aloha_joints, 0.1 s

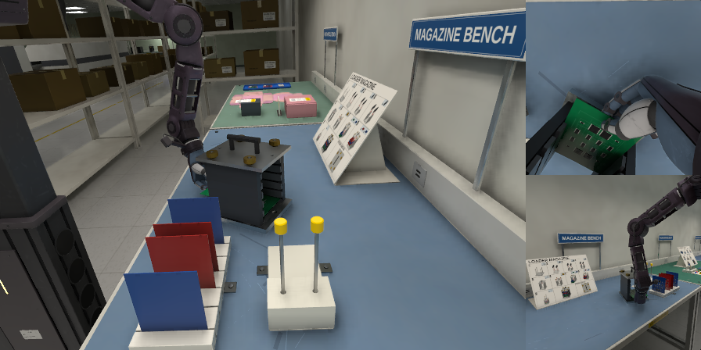R joints 32 56 -119 79 52 -52 10, 67 -448 51, -65 -71 -27, 14 24 -96, 0, tips 14 35 104, 23 44 105, 6 44 105, -9 36 47, -18 35 43. Torso joints 929. Base. Camera -647 -610 415, 90 3 -43, 1 -100 -6
[0.562, 0.985, -2.083, 1.372, 0.902, -0.916, 0.166, 0.00, 0.014, 0.035, 0.104, 0.023, 0.044, 0.105, 0.006, 0.044, 0.105, -0.009, 0.036, 0.047, -0.018, 0.035, 0.043, 0.929, 0.000, 0.000, 0.000]

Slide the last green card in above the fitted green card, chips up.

[0.531, 1.028, -2.083, 1.334, 0.900, -0.819, 0.119, 0.00, 0.015, 0.050, 0.098, 0.018, 0.034, 0.101, 0.005, 0.038, 0.102, -0.009, 0.036, 0.047, -0.018, 0.035, 0.042, 0.929, 0.000, 0.000, 0.000]
